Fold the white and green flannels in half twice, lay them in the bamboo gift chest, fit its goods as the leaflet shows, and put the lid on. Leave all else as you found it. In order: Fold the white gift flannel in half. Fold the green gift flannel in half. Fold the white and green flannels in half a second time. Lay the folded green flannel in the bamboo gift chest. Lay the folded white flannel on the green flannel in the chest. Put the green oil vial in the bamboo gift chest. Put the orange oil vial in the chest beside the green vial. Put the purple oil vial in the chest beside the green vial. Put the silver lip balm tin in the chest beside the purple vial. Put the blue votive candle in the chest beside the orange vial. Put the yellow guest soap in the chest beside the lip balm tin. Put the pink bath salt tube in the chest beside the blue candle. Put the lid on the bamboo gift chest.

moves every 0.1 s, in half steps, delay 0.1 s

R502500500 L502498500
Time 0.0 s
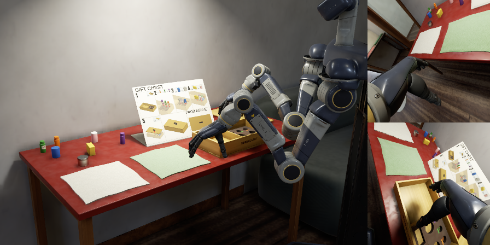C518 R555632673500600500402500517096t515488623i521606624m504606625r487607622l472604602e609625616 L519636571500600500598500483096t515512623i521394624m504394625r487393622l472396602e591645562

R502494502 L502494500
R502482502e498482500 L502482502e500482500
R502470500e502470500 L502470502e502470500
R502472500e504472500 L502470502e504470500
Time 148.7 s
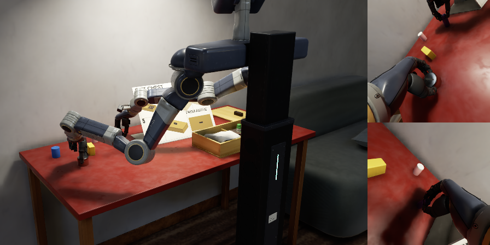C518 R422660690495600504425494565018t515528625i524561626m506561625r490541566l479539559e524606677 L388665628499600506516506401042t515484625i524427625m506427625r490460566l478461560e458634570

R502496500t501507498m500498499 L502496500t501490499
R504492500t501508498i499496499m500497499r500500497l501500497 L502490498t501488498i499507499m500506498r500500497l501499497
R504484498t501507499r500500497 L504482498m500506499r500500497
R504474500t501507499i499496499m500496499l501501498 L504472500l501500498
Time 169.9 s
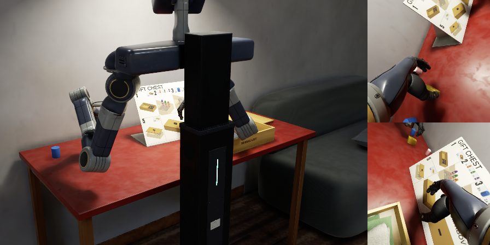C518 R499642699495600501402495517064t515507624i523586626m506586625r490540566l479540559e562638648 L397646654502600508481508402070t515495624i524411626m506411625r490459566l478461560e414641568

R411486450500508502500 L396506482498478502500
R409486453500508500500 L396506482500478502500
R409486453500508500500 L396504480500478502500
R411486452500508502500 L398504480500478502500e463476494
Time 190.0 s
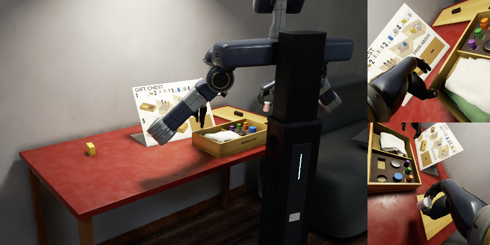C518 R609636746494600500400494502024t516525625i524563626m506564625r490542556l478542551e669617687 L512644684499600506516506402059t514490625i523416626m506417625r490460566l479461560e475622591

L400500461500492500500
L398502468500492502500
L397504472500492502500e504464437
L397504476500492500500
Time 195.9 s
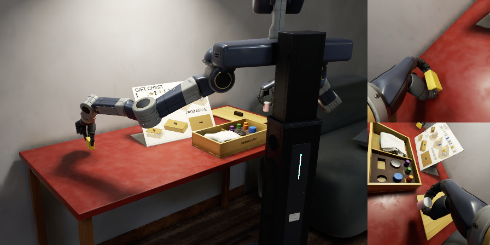C518 R608636746494600500400494502024t516525624i523564626m507564626r490542556l478542551e669617687 L390653659497600505547506412056t515490624i524420625m506419625r490460559l479460554e463600585

L502444500
L502458500
L502476498t501488499r500499499l500499499
hold
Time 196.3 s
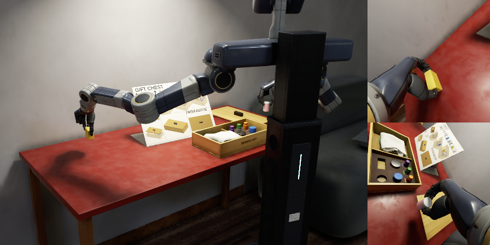C518 R608636746494600500400494502024t516525624i523564626m507564626r490542556l478542551e669617687 L390643658497600505547506412056t515490624i524420625m506419625r490459557l479460552e462596584

hold
Lm500505499r499499499l500499499
L508498501
L535498505500506500500e506498481
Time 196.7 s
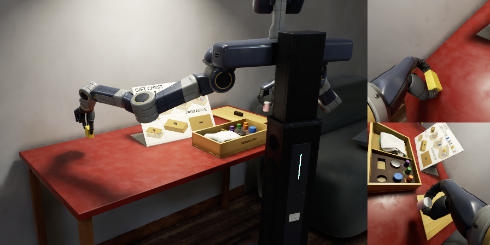C518 R608636746494600500400494502024t516525624i523564626m507564626r490542556l478542551e669617687 L390643659497600505547506412056t516490624i524420625m506419625r490458556l478458551e462596584

L565496510500514500500
L590494513500518500500
L604496516500520500500
L606496516500522500500e523514466
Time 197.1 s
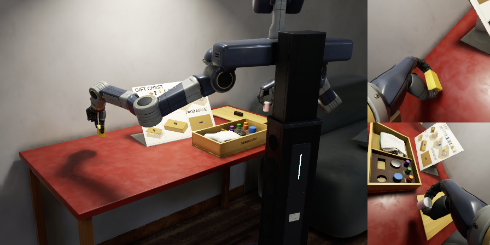C518 R608636746494600500400494502024t516525624i523564626m507564626r490542556l478542551e669617687 L405642661498600505538506408056t516490624i524420625m506419625r489458556l478458551e465598577

L606496518500522500500e519508470
L606496518500522498500e518510476
L606498516500524498500e516512480
L606498516500524498500e515512485
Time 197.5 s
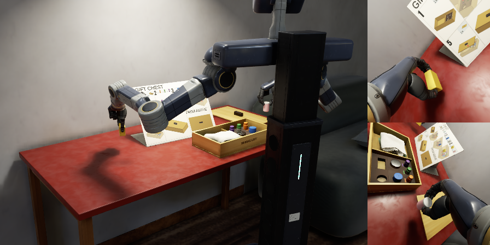C518 R608636746494600500400494502024t516525624i523564626m507564626r490542556l478542551e669617687 L432642666498600506519506402056t516490624i524420625m506419625r489458556l478458551e471601569

L606496518500522498500e513510487
L606496518500522500500e509508493
L604496518502522500500e506508497
L604496516502522498500e502506502
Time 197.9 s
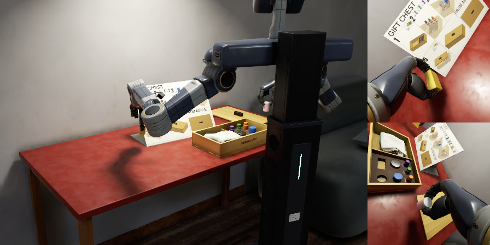C518 R608636746494600500400494502024t516525624i523564626m507564626r490542556l478542551e669617687 L455641670499600506502506400056t516490624i524420625m506419625r489458556l478458551e474604567

L606496516500522498500
L606496516500522500500
L604496518500522500500
L604496518500522498500e485502528
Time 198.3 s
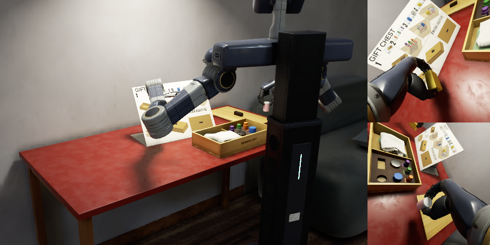C518 R609636746494600500400494502024t516525624i523564626m507564626r490542556l478542551e669617687 L479641674500600506485506401056t516490624i524420625m506419625r489458556l478458551e473606569

L606498516500524498500e481500534
L606498516500524498500
L604498516500522498500
L604500516500522498500
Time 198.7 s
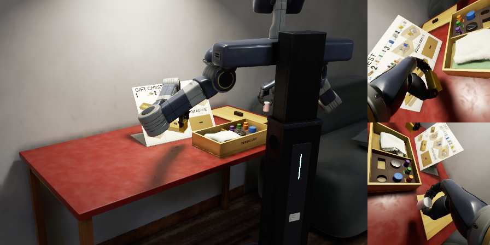C518 R609636746494600500400494502024t516525624i523564626m507564626r490542556l478542551e669617687 L502640678502600505468506405056t516490624i524420625m506419625r489458556l478458551e469607578

L604498518500522498500
L606498518500522500500e480510584
L606498516500522500500
Rt501512497m499494497 L604498516500522498500
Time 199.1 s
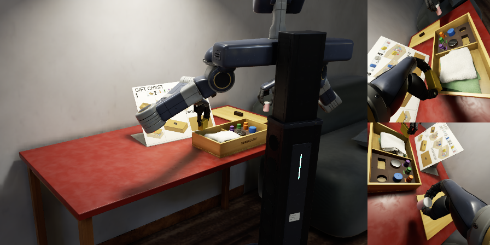C518 R609636746494600500400494502024t516525624i523564626m507564626r490542556l478542551e669617687 L526640682503600504452505412056t516490624i524420625m506419625r489458556l478458551e465610597

L604498516500522498500
L604500516500522498500
L604498518502522498500
L604498516502522498500e533504609
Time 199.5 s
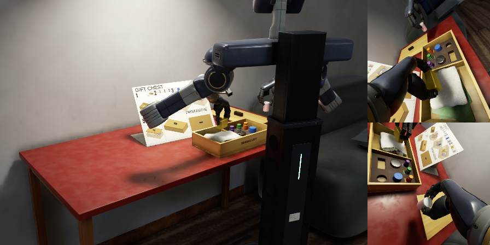C518 R609636747494600500400494502024t516525624i523564626m506564625r490542556l478542551e669617687 L549640686505600503438506422056t516490624i524420625m506419625r489458556l478458551e469613621

L604498516500522498500e539498609
L604500516500522498500e550498602
L600506514502522498500e554500585
L579526510502516498500e548508556
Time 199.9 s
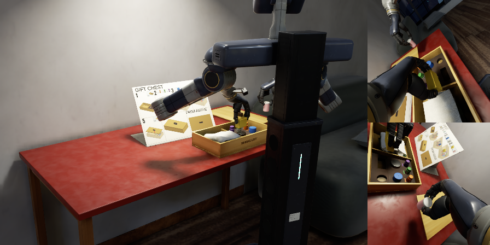C518 R609636747494600500400494502024t516525624i523564626m506564625r490542556l478542551e669617687 L572641690506600501426506433056t516490624i524420625m506419625r489458556l478458551e479613644

L553546507502510500500
L524552502502506498500
L506548499
L498530498
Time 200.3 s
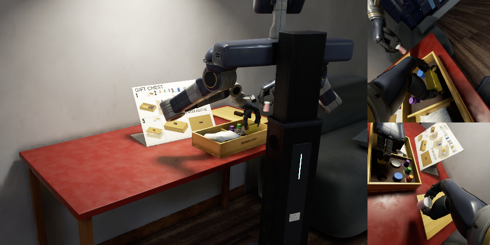C518 R609636747494600500400494502024t516525624i523564626m506564625r490542556l478542551e669617687 L580652691507600501422506437056t516490624i524420625m506419625r489458556l478458551e485617645

L498510496500500500500
hold
hold
hold
Rt499512497i500494498
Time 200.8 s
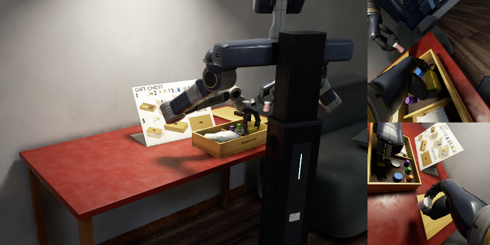C518 R609636747494600500400494502024t516525624i523564626m506564625r490542556l478542551e669617687 L580653691507600501422506437056t516490624i524420625m506419625r489458556l478458551e485618644

L498498498
L496498498
hold
hold
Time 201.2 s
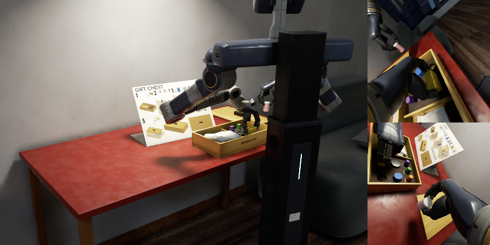C518 R609636747494600500400494502024t515525624i524563625m506564625r490542556l478542551e669617687 L579653691507600501422506437056t516490624i524420625m506419625r489458556l478458551e484618644

hold
L502504496
L502508496
L502512496
L500514498
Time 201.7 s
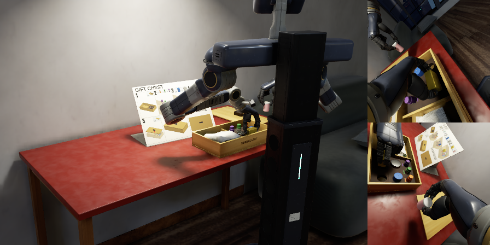C518 R609636747494600500400494502024t515525624i524563625m506564625r490542556l478542551e669617687 L580655691507600501422506437056t516490624i524420625m506419625r489458556l478458551e485619643

L498516498
L498516498
L500516498
L500516498
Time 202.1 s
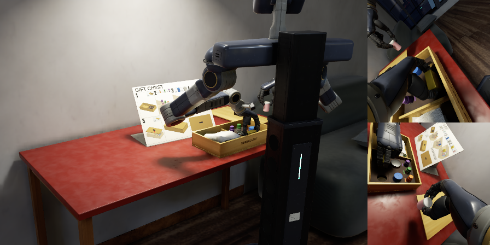C518 R609636747494600500400494502024t515525624i524563625m506564625r490542556l478542551e669617687 L579659691507600501422506437056t516490624i524420625m506419625r489458556l478458551e485620642

L500514498
L500512498
Rt501512497
hold
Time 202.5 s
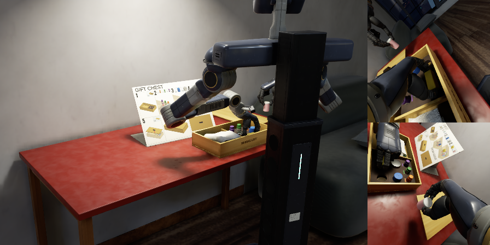C518 R609636747494600500400494502024t515525624i524563625m506564625r490542556l478542551e669617687 L580662691507600501422506437056t516490624i524420625m506419625r489458556l478458551e485621641

hold
Lt500494500i500503500m500503500
L498496498t501500500i500501500m500501500
L498490498t500502500i500499500m500499500
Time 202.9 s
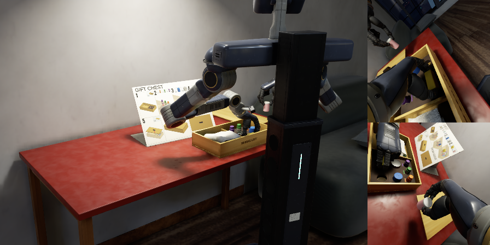C518 R609636747494600500400494502024t515525624i524563625m506564625r490542556l478542551e669617687 L580661691507600501422506437057t516491624i524419625m507419625r489458556l478458551e485621641

R497498492 L500480496t500503500i500497500m500497500
R491500467 L500466496t500503500i500496500m500496500e495482515
R480502440 L500452498t500507500i500491500m500491500r500501502l500501501
R472502418 L498442500t500509500i500488500m500488500r501503503l501503503
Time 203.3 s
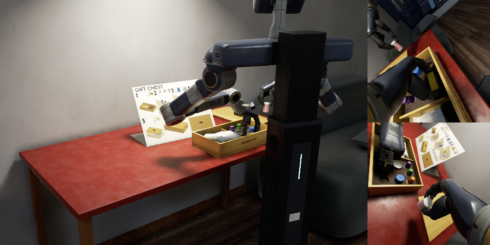C518 R607636740494600500400494502024t515525624i524563625m506564625r490542556l478542551e669620683 L579655691507600501422506437066t516495624i524415626m507414625r489458556l478458551e485618644

R469504407e502536454 L490436505t499507500r500502506l500501504
R468504403 L464452526502500502500t499503500r500501504l501501503
R468504403498498498500 L440472544r500500503l501500506
R467508405 L429488553502498502500r500500502
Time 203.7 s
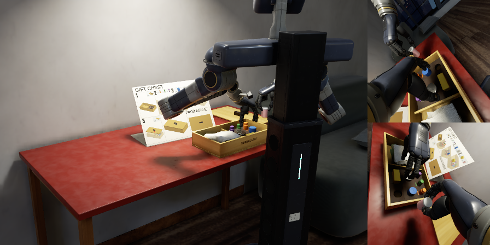C518 R600637719494600500400494501024t515525624i524563625m506564625r490542556l478542551e668629671 L572644697506600502422506437082t515502624i524405626m507405625r490460562l478461556e481612645

R469514409 L431496551r500500502e472478485
R477532430 L444498542502500502500r500500502
R488548455 L459498530r500500502
R494552476 L479500516r500500502
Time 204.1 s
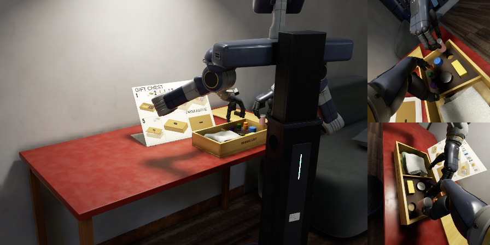C518 R595643705495600500400495501024t515525624i524563625m506564625r490542556l478542551e664636661 L560644706505600504423506437082t515502624i524405625m507405625r490460564l479461559e476609643

R497546492 Lr500500502
R500528498t502513497i498494498m501495498 L500500498
hold
hold
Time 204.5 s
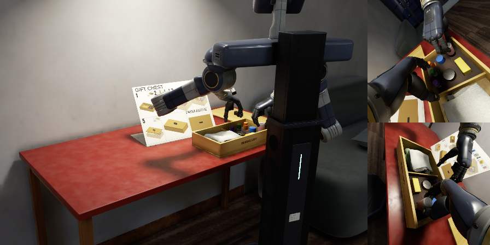C518 R594651703495600499400495501024t516525624i523563625m506564625r490542556l478542551e658641652 L559644707505600504423506437082t515502624i524405625m507405625r490460566l479461559e476609642

hold
hold
hold
R502500500e508496501 L502500498
L504500498
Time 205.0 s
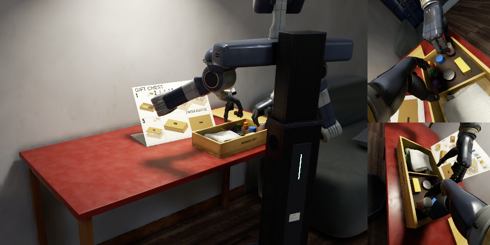C518 R594651703495600499400495501024t516525624i523564625m507564625r490542556l478542551e659641652 L559644707505600504423506437082t515502624i524405625m507405625r490460566l479461559e476609642

hold
hold
hold
R502502498
R502508498
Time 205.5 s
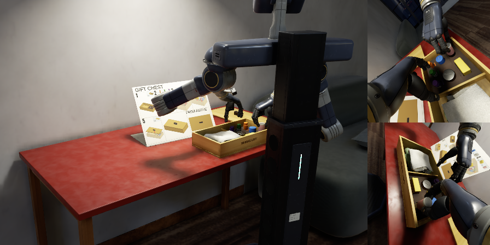C518 R595651703495600499400495501024t516525624i523564625m507564625r490542556l478542551e659640652 L559644707505600504423506437082t515502624i524405625m507405625r490460566l479461559e476609643

R502512498
R500514498t500513497
R500516498
R500516498
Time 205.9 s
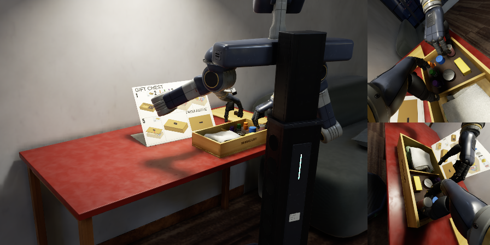C518 R595655703495600499400495501024t516525624i523564625m507564625r490542556l478542551e657641649 L559644707505600504423506437082t515502624i524405625m507405625r490460566l479461559e476609643

R500516498
R500516498
R500514498
R500512498
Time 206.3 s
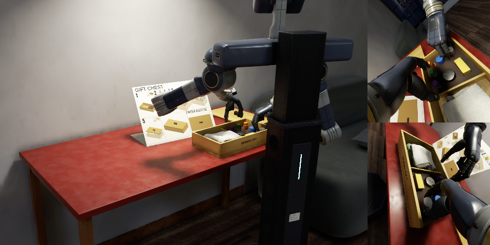C518 R595659703495600499400495501024t516525624i523564625m507564625r490542556l478542551e655642646 L559644707505600504423506437082t515502624i524405625m507405625r490460566l479461559e476609643

hold
R502502498
hold
hold
R500498498t500510498i500496499m500496499 L475498490
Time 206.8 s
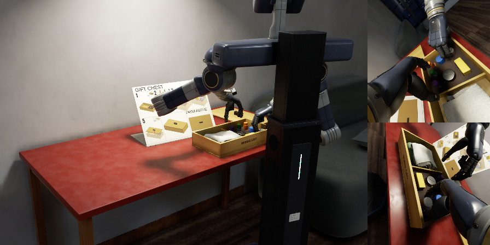C518 R595660703495600499400495501024t516525624i523564625m507564625r490542556l478542551e655643646 L559644707505600504423506437082t515502624i524405625m507405625r490460566l479461559e476609643

R500496498t500503500i500498500m500499500 L448498479
R500488498t500499500i500501500m500501500 L429500471
R500480498t500498500i499502500m500502500 L421500470e465498429
R500466496t500497500i499504500m500503500 L421498470
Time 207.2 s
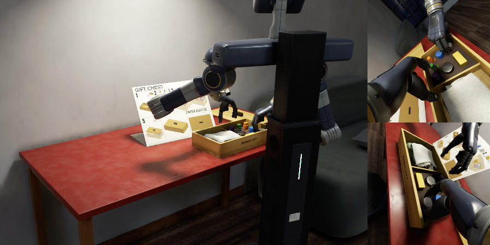C518 R595658703495600499400495501027t516523625i524565626m507565625r490542556l478542551e656642647 L547644703505600504423507437082t515502624i524405625m507405625r490460566l479461559e469610629

R500454498t500496500i500504500m500504500 L429498473
R498446504t500489500i500514500m500513500r500500503l501498504 L444500479
R493446509t500491500i501513500m500513500r500499504l500499503 L460500484
R484462520t499494500r500498507l501498506 L479500490
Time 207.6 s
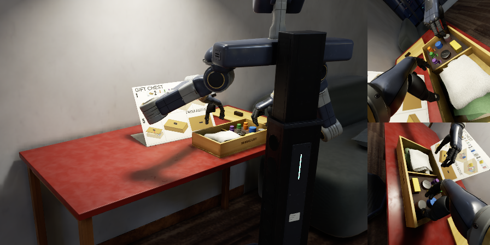C518 R594648704495600499400495501044t516516625i523574626m507574625r490542558l478541553e661638657 L533644698505600504423507437082t515502624i524405625m507405625r490460566l479461559e466610618

R478482526502500502500r500499504l500499503
R486494517r500500504l500500503
R496498504r500500502l500500502
Rr500500502
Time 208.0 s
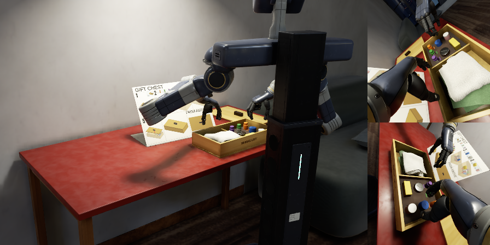C518 R591644708495600500400495501054t515512625i524580626m507581625r490541563l478540557e662636664 L531644697505600504423506437082t515502624i524405625m507405625r490460566l479461559e466610617

Rr500500502
Rl500500501
Rt500498500i499504500m499495498
Rt500490501i496512501m498482489
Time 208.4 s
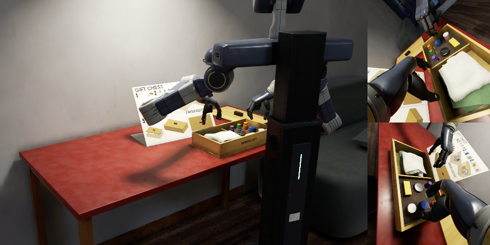C518 R591644708494600500400494501054t515512625i524581626m507580625r490541566l478540559e662636663 L531644697505600504423506437082t515502624i524405625m507405625r490460566l479461559e466610617

Rt500482500i495517500m499469471r500499500
Rt500479498i494520498m500469458 L500498498
Ri495514497m502484464
Rt500492498m501494479l501499501
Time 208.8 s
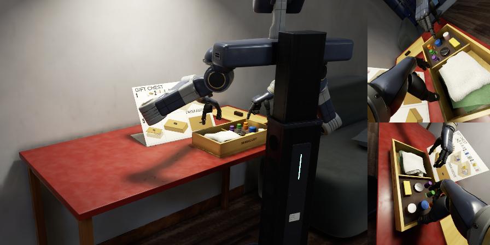C518 R591644708494600500400494501069t515491624i517604624m506545583r490540566l478540559e662636663 L531644697505600504423506437082t515502624i524405625m507405625r490460566l479461559e466610617

Rm500499492
Rm500499496
hold
Rm500500499 B500500501
B498497510
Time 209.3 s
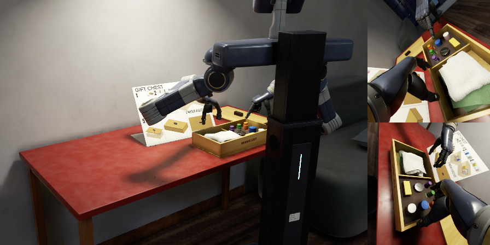C518 R591644708494600500400494501072t515488623i516605624m506544574r490540566l479539560e662636663 L531644697505600504423506437082t515502624i524405625m507405625r490460566l479461559e466610617

B494492526
B490487542
B488483554
B487481561
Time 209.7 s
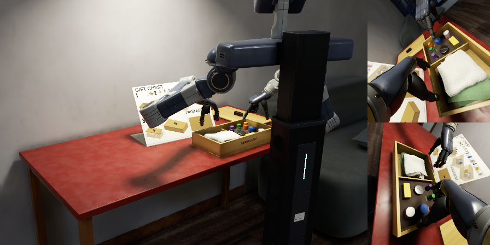C518 R586644707494600500401494491072t515488623i516605624m506544574r490540566l479539560e661636670 L527644690505600504429506430082t515502624i524405625m507405625r490460566l479461559e472610601

B487481562
B488483556
B491486545
B494491530
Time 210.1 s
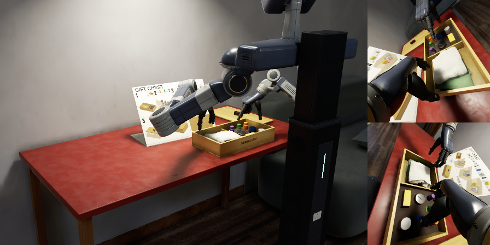C518 R578644703494600499403494475072t515488623i516605624m506544574r490540566l479539560e658636678 L523644677504600505441506419082t515502624i524405625m507405625r490460566l479461559e480610583

hold
hold
hold
hold
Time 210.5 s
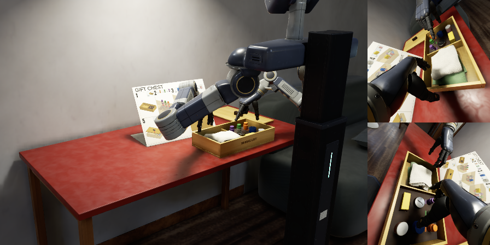C518 R575644702495600498405494470072t515488623i516605624m506544574r490540566l479539560e657636681 L521644673504600505446506416082t515502624i524405625m507405625r490460566l479461559e484610577

hold
hold
hold
hold
